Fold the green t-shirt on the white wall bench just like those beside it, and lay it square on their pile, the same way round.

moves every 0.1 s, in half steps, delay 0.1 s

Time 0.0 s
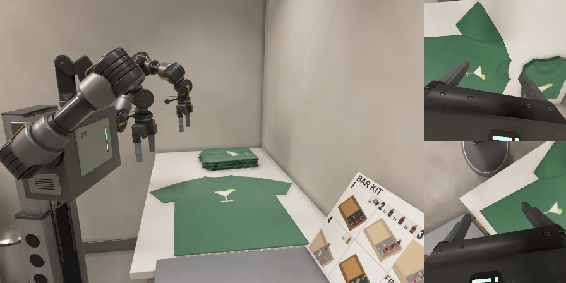C516 R438586516500600500518500598110e439506454 L464586624500600500518500598110e410505654

hold
B500500503
B500500510
B500500520
L499500502 B500500530
B500500540
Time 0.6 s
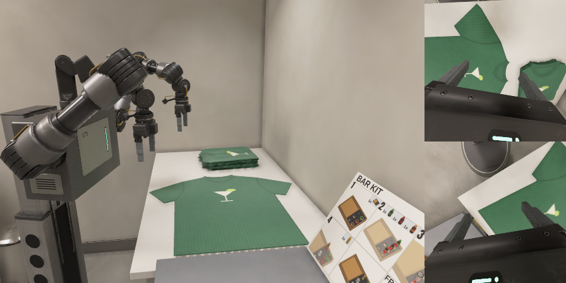C516 R438586520500600500513500599110e443506459 L459586630500600500512500599110e403505656

L497500503 B500500549
B500500557
B500500563
R498500501 B500500568
L498500501 B500500574
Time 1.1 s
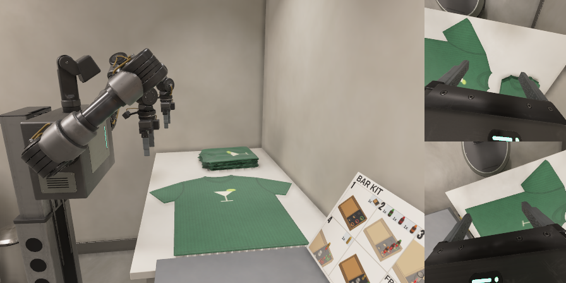C516 R437586538500600500491500600110e455506479 L432586649500600500490500600110e372505663

B500500576
B500500580
R498498501 B500500580
B500500579
B500500578
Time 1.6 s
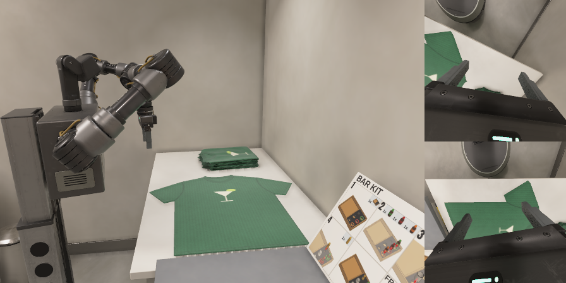C516 R429586559500600500464500593110e462506503 L396586665500600500464500593110e338505662

B500500574
B500500569
B500500565
B500500558
B500500551
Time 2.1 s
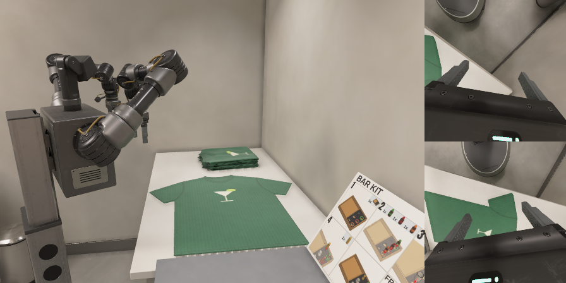C516 R416586577500600500439500580110e463506536 L354586669500600500439500579110e295505648

B500500543
L502498499 B500500532
R504500499 L504498499 B500500523
B500500513
R503500497 L506500498
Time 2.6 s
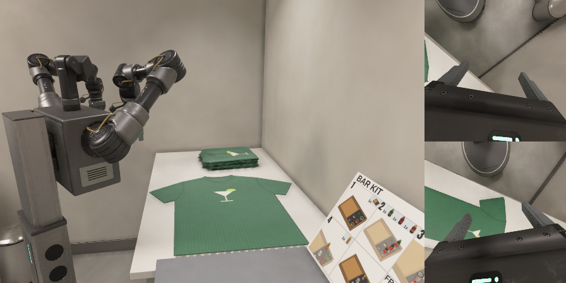C516 R410586583500600500431500572110e461506548 L337586668500600500430500572110e282505640

L504500499
hold
hold
R500500500
hold
hold
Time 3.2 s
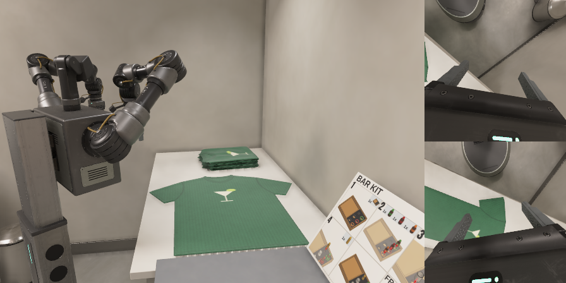C516 R410586583500600500431500572110e461506548 L337586668500600500430500572110e282505640

B502500499
B512500495
B526500489
B540499483
B550499478
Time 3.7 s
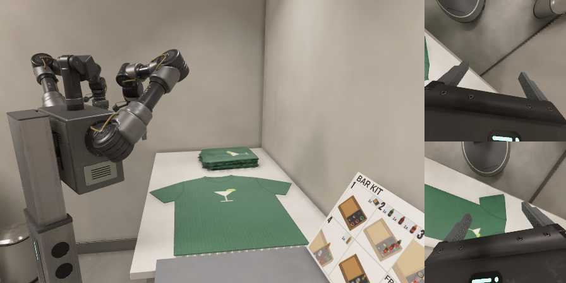C516 R418586588500600501433500574110e469506552 L348585674501600501433500574110e293505650

B556499476
L504500501 B558499475
B555499476
B545499480
B534499485
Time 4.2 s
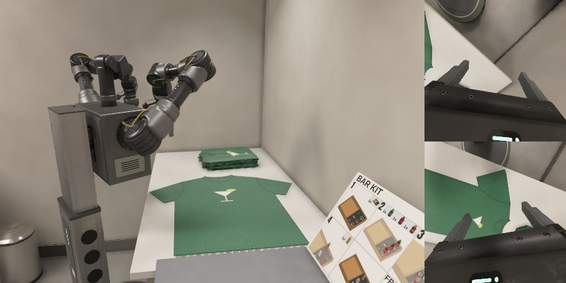C516 R445586602499600500439500579110e489506560 L383586694500600500439500579110e321505671

L492496494 B520500492
B506500496
B500500488
B499500474
L506500498 B500500460
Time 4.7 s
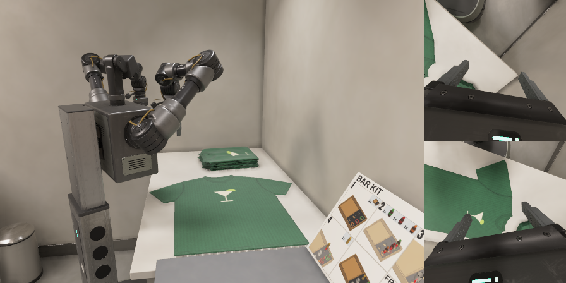C516 R452586602500600500444500583110e497506559 L395586697501600500444500583110e337505680

B500500448
R508502500 B500500438
L501498498 B500500432
L497496497 B500500427
L499498498 B499500428
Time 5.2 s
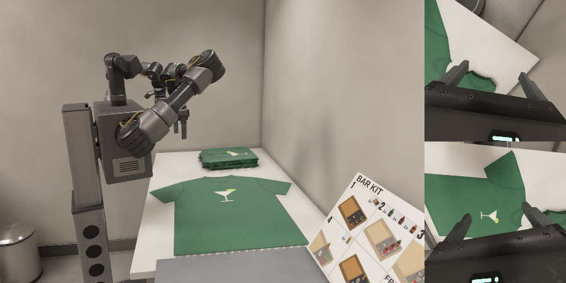C516 R463586587500600500465500594110e496506534 L431586693500600500464500593110e369505690

B500500429
R502500499 B500500435
B500500444
B500500454
B500500466
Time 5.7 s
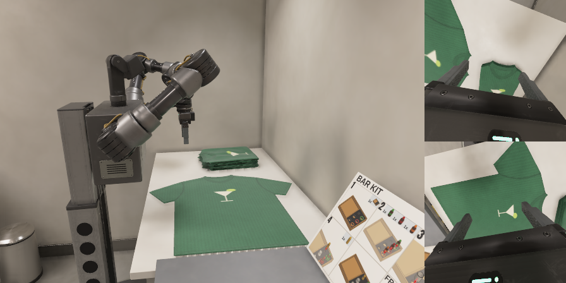C516 R470586570500600500486500599110e491506514 L461586681500600500485500599110e397505692

L496500501 B500500481
R499500502 L497500503
R499500504
L497500503
hold
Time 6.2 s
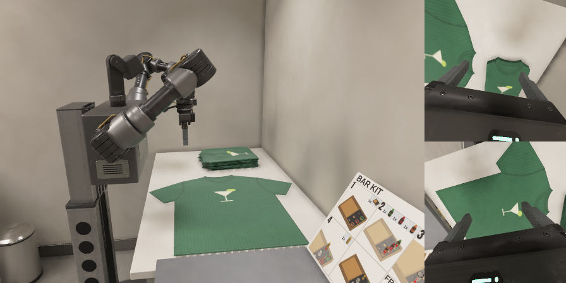C516 R470586567500600500491500600110e488506507 L467586678500600500490500600110e406505691

hold
hold
hold
hold
hold
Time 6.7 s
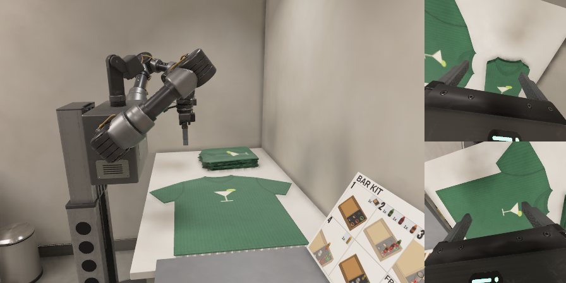C516 R470586567500600500491500600110e488506508 L466586678500600500490500600110e406505691

L499502498498500501500
L497508497496500499500
L494514493491498498500e488512510
L491522490485498500500e486518515
L488528487481498499500e482524518
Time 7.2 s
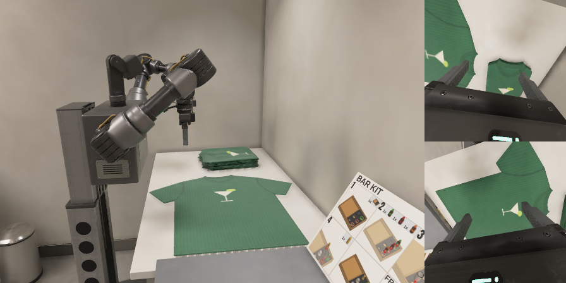C516 R470586567500600500491500600110e488506507 L465589677501600494489506599110e404508693

L486536481477498498500e478534523
L486540475474498497500e475542528
L486544467468498499500e475550530
L485546456464500498500e476556532
L486550446460500497500e476564532
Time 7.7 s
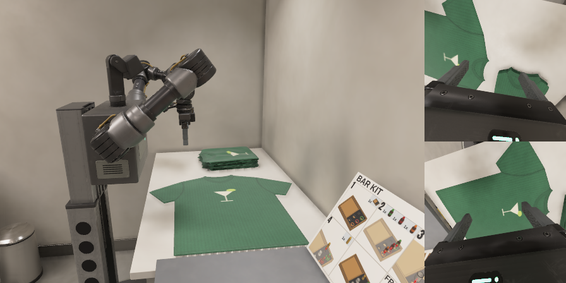C516 R470586567500600500491500600110e488506507 L462600669502595469488531594110e398519700

L487548435455500496500e478572533
L488544424451502498500e483584534
L489538414449506496500e489588532
L490530401444508495500
L491520392443510496500
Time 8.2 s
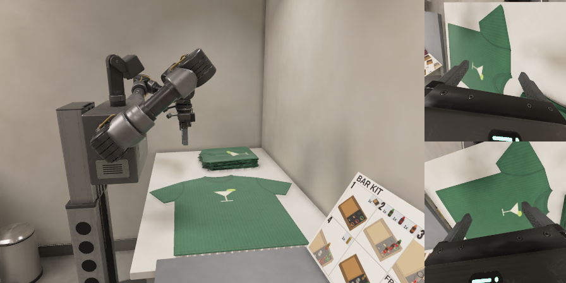C516 R470586567500600500491500600110e488506507 L459610649503572431493569572110e394540709

L489510384441512496500e512602521
L489500382441514496500e523606516
L496496393447512497500e534606511
L515510416463508500500
L536530444484504503500
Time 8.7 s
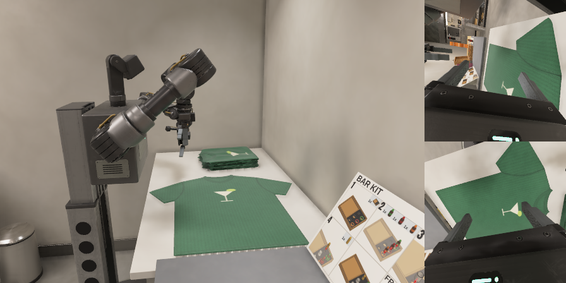C516 R470586567500600500491500600110e488506507 L457611623496536407500593536110e399562712

L549550461500502506500e571574492
L555554467512502507500e584556488
L556554469519504507500e593538483
L552554470524506505500e594526479
L550552473528508502500e599508475
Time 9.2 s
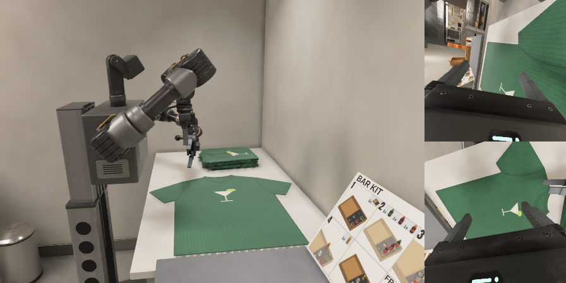C516 R470586567500600500491500600110e488506508 L472626613490542410496591542110e424581709

L550548477532510501500e602496470
L550542485535510500500e603482466
L548538494539510497500e598470463
L549534504542510494500e593460460
L552526514544510493500e585446456
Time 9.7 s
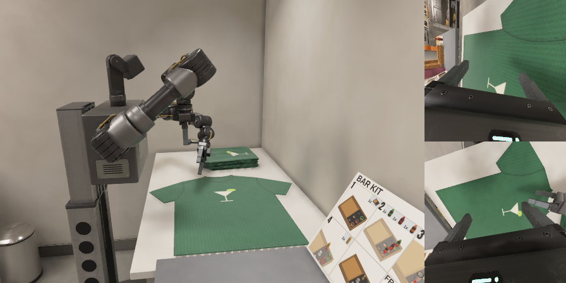C516 R470586567500600500491500600110e488506508 L484637610483568428502573568110e449576700

L552518522543510492500e581438456
L553510532545508489500e568432455
L553504539545506489500e560432457
L551494546542504488500e547432455
L551488548542502488500e543432454
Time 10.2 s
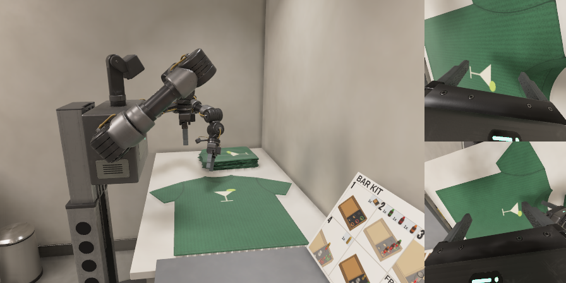C516 R470586567500600500491500600110e488506508 L498639619486591460512541590110e466559689

L548480551540502488500e534434459
L545476547536502487500e527440463
L540474545532500489500e520446467
L535472542528500490500e514452471
L529474535522500491500e509456474
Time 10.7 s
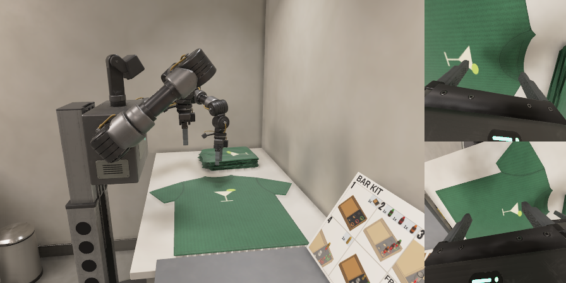C516 R470586567500600500491500600110e488506508 L509633631496599490515511598110e472544680

L522478527517500493500
L518482520513500494500
L510490514509500495500
hold
hold
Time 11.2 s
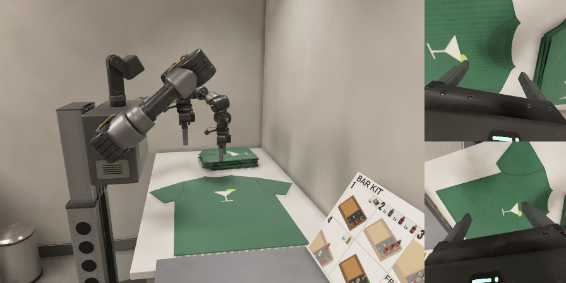C516 R470586567500600500491500600110e488506507 L513629636500600500515500599110e473539677

L500498500
hold
hold
R507500494500502500500
R513502488500504500500e497490484 L502500499500504500500
R521504479500508500500e492482473 L504500501500506500500
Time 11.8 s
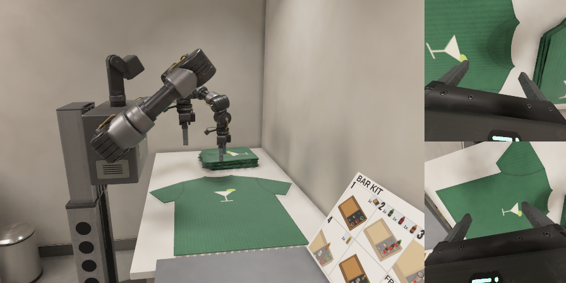C516 R471586566500600500492500600110e488506506 L513629636500600500516500599110e473539677

R529504471500512500495e492480465 L507500502500510500495
R538506460500516500500e502492456 L509502502500512500500
R549508452500520500496 L513502502500516500492
R559514445500524500500 L516502504501518502500
R567518437500526500496e514514435 L516502506500522500496
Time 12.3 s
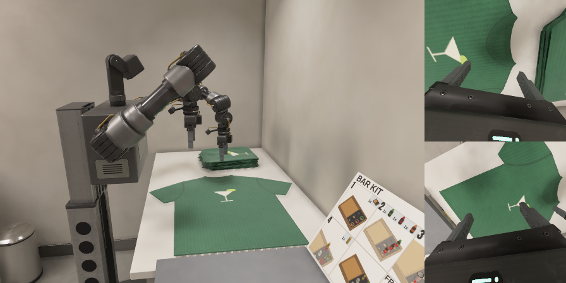C516 R481588557500600500505500600102e490505494 L516629636500600499527500596102e474539675

R574524431500530500500e511514432 L519504507502524499500
R574526431500532500496 L519504507502524499496
R574530431499534498500 L520504505500526500500
R574534431499532498496e505514446 L520508505500526500496
R573536435499532498500e501512454 L521510506500526500500
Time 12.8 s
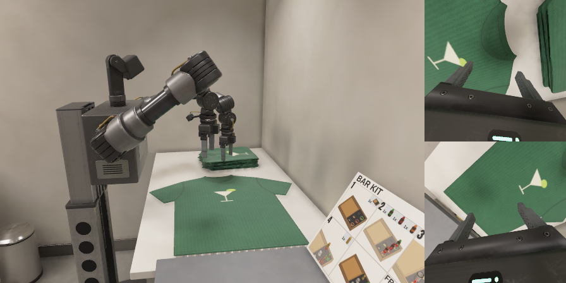C516 R500595540500600500532500595090e493510478 L520630638500600500547500588090e476539673

R568536439500532500496e509522458 L519510507500526500496
R566542439500534500500e515534460 L519510507500526500500
R566544439500534500496 L520510505499526498496
R564548442499532498500 L520512505500524500500
R563548444499532498496 L521514506500524500496
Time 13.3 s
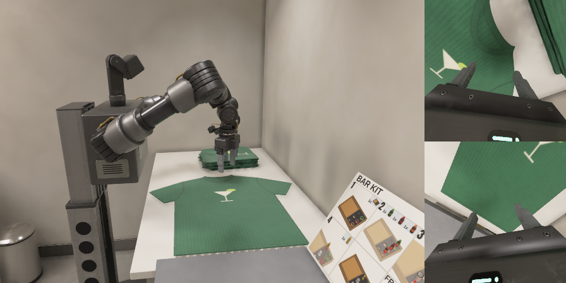C516 R517606524499600501558500581082e496518467 L526633640500600500566500575082e479541670

R560550447499532498500 L521514506500526500500
R558552450500532500496 L521514506499526498496
R557554452500532500500 L521516506499526498500
R557554452499532498496 L521518506500526500496e512520490
R555556453499532498500 L520520505500526500500
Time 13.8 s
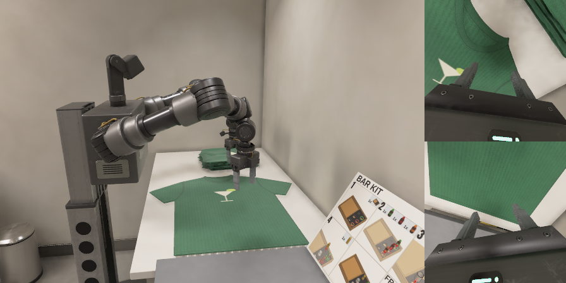C516 R533619510499600501579500561070e500529462 L531637641500600500582500558070e481544667

R554558455499534498496 L520520505500526500496
R552558458499532498500 L519520507502524499500
R550560458500532500496 L521520506500524500496
R549560461500532500500 L521522506500526500500e511522488
R548562463499532498500 L521526506500526500500e512532490
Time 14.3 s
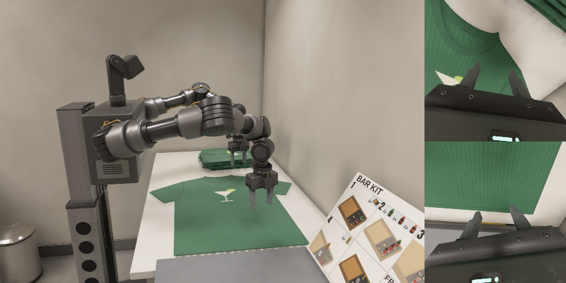C516 R545633500500600500592500538062e504539461 L536642643500600500592500540062e484547664

R542564467499526498500 L520532505499524498500e512536490
R537564470500518500500 L518538505499522498500
R533560476500514500500 L516542504500520500500
R528556481499512498500 L514544504500516500500
R521548486499510498500 L511538503502512499500
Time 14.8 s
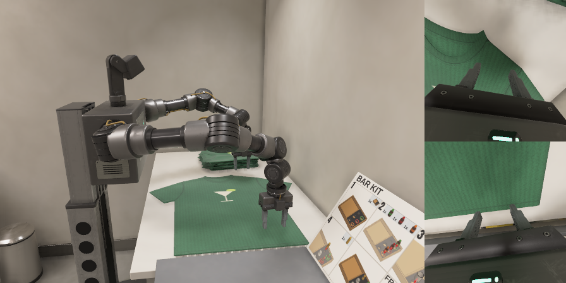C516 R557651491499600500599501517062e508555465 L541652644499600500598501518062e488557660

R514538490499508498494 L509530504502510499494
R510526493 L504522501499508498500
R507518494500504500500 L504514501
L502506501500502500500
L500502500
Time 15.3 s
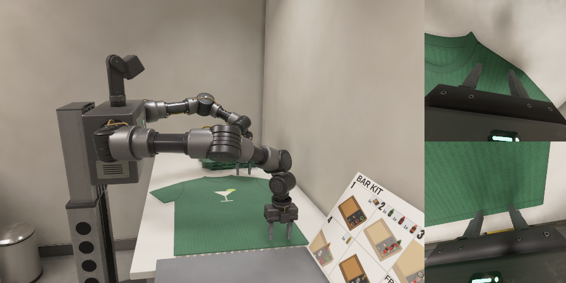C516 R560659489500600500599500511056e509561467 L543658645500600500599500511056e489560658

hold
hold
hold
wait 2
R500502500 L500502500
R500506500 L500504500
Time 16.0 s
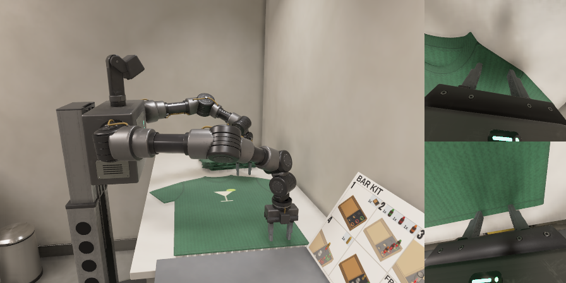C516 R560659489500600500599500511056e509561467 L543659645500600500599500511056e489560658

R500510500 L500508500
R500512500 L500512500
R500512500 L500514500
R500512500 L500512500
R500512500 L500512500
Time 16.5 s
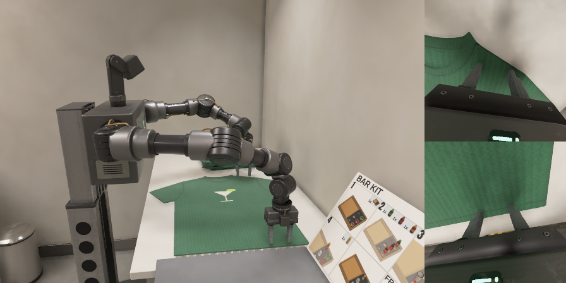C516 R560661489500600500599500511056e509563468 L543661645500600500599500511056e490563657

R500512500 L500512500
R500510500 L500510500
R498506501e499514496 L500506500
R498504501 L500504500
hold
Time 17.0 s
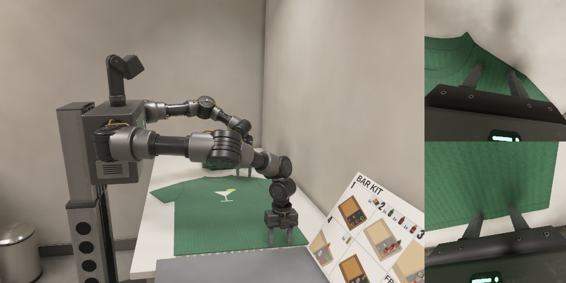C516 R560664489500600500599500511056e509566468 L543663645500600500599500511056e490564657

hold
R500504500500500500495 L500504500500500500495
R500504500500500500490 L500504500500500500490
hold
hold
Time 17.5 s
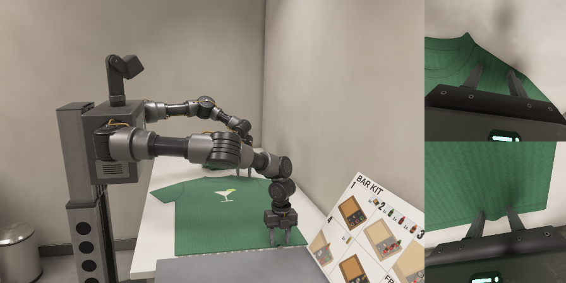C516 R560664489500600500599500511046e509566467 L543663645500600500599500511046e490564657

hold
R500504500500500500495 L500504500500500500495
hold
hold
R502504499500500500495 L501504502500500500495
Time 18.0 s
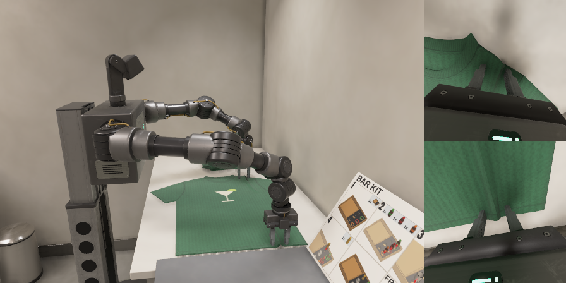C516 R560664489500600500599500511041e509566467 L543663645500600500599500511041e490564657

hold
R500504500500500500495 L500504500500500500495
hold
hold
R500504500501500502495 L501504502500500500494
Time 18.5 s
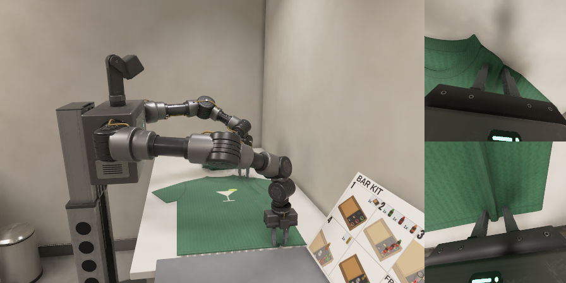C516 R560664489501600500599499511031e509566467 L543663645500600500599500511032e490564657

hold
hold
hold
R502504499500500500495 L501504502500500500496
hold
hold
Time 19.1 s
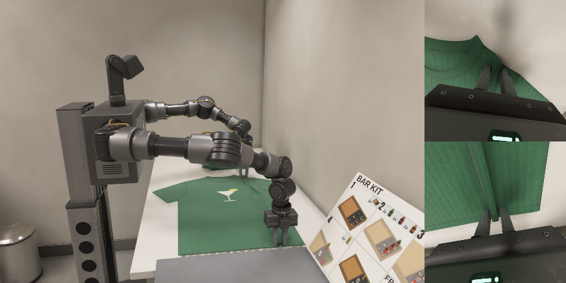C516 R560664489500600500599500511021e509566467 L543663645500600499599500511022e490564657

hold
R499504498500500500494 L500504500502500499494
hold
hold
hold
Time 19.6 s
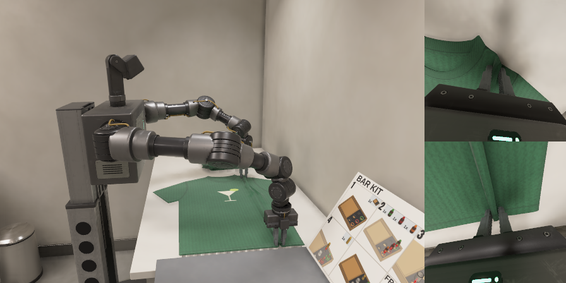C516 R560664489500600500599500511016e509566467 L543663645501600500599499511016e490564657

R500504500500500500497 L501504502501500502496
hold
hold
hold
R500504500500500500493 L500504500500500500494
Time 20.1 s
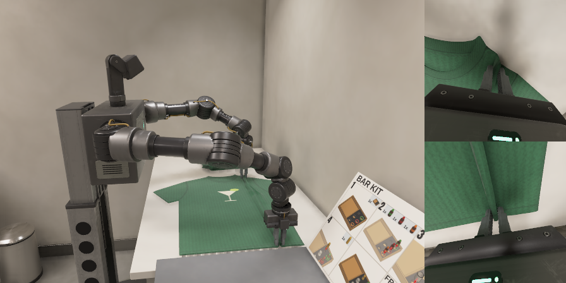C516 R560664489500600500599500511013e509566467 L543663645500600500599500511012e490564656

R500504500500500500493 L500504500500500500494
hold
hold
hold
L500504500500500500490
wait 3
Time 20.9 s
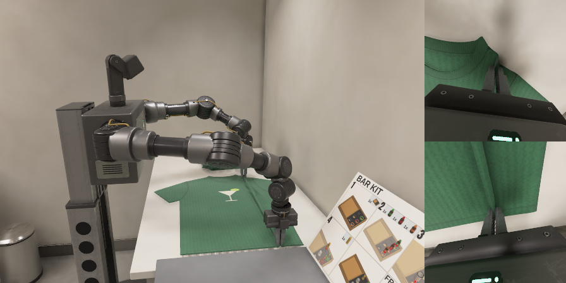C516 R560664489501600500599499511004e509565467 L543663645500600500599500511005e490564657

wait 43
R501502498 L501502502
R501494498e501492504 L501494502e497496505
R502482499e501480504 L501482502e499484502
R500468500e501468504 L500468500e501468502
R498458501e501458502 L498458499e500458500
R498446499e501448502 L498446499e500448500
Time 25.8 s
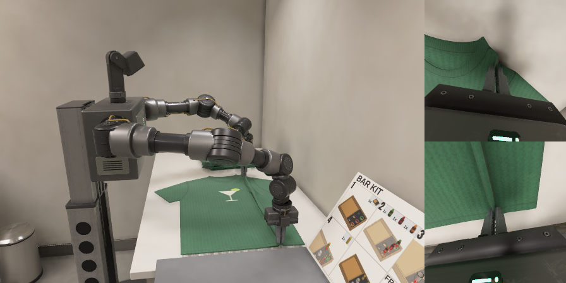C516 R560659489500600500599500511004e509559467 L543659645500600500599500511005e490558657

R500440500e500442500 L500440500e499442502
R500442500e499448498 L500442500e499446502
R500450500e500454500 L500450500e499454502
R499452498e501454502 L500452500e500454500
R499452498e501452502 L500454500e500452500
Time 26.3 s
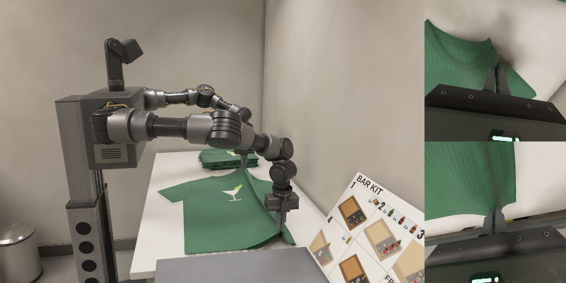C516 R560645489500600500599500511004e509546467 L543645645500600500599500511005e490545658

R500452500e501454502 L500454500e500452500
R500454500e501456504 L498454501e500454500
R498452501e501454502 L500452500e500452500
R498454501e501454502 L500452500e500452500
R500452500e501452502 L500452500e500452500
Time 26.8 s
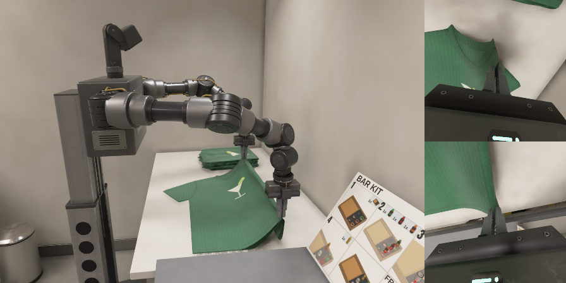C516 R560633489500600500599500511004e509533467 L543632645500600500599500511005e490532657

R499450498e501452502 L498450501e501450502
R499452498e501452502 L500452500e500452500
R500452500e501452502 L500452500e500452500
R500454500e501454504 L500454500e500454500
R500458500e501458504 L500458500e500456500
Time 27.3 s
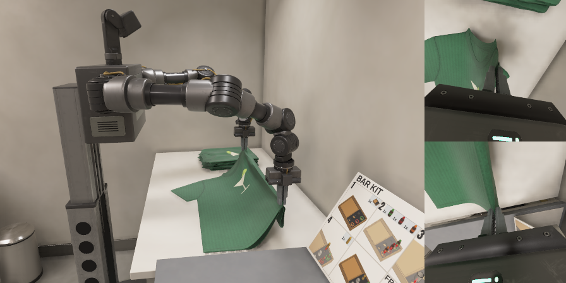C516 R560620489500600500599500511004e509521467 L543620645500600500599500511005e490520657

R498468501e501466504 L498468501e501464498
R498478501e501478502 L498480501e499476502
L500490500e500492500
Le500498500
hold
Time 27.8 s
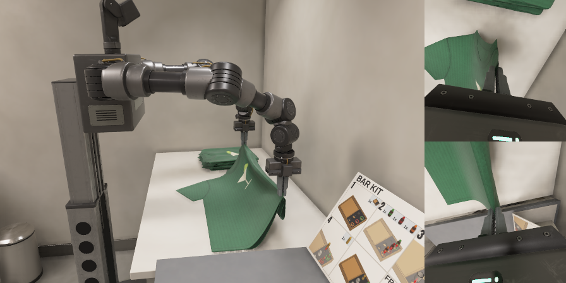C516 R560614489500600500599500511004e509516467 L543614645500600500599500511005e490515657

hold
hold
hold
hold
hold
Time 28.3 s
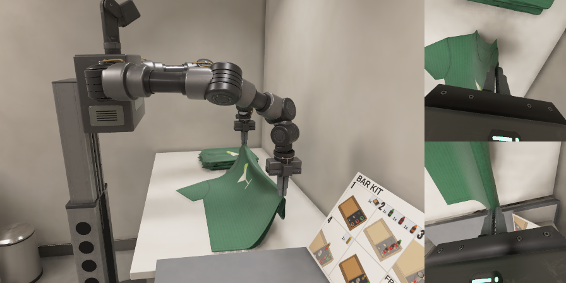C516 R560614489500600500599500511004e509516467 L543614645500600500599500511005e490515657

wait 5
R502494499499500498500 L501496502499500498500
R504488501499500496500 L502490501501500496500
R506480500500500492500 L507480502502500491500
R508472500502500487500 L509472502502500487500
R512462499503500480500 L513462500501500481500
